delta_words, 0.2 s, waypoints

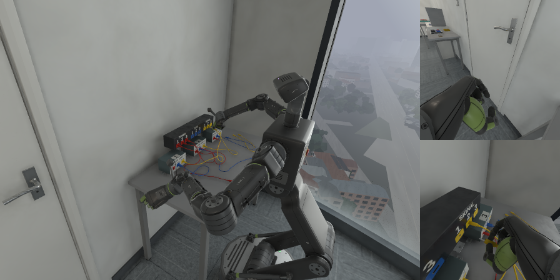R 64 704 1532, -40 89 24, 51 0 86, 0, tips 18 36 106, 20 56 108, 7 45 63, -10 43 56, -22 42 51. L -236 698 745, -41 77 50, 77 0 63, 12, tips 17 -28 106, 18 -66 108, 7 -44 74, -10 -41 66, -21 -39 60. Base. Camera 1609, 2 46 89, 100 -5 0

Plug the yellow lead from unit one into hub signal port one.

R left 24 down 22 away 14 tipnear 2 tipright 2 open 1t501508496i500493496m500500500r500500500l500500500 L near 1 tipaway 0 open 1t500500500m500500500r500500500l500500500 B500500500
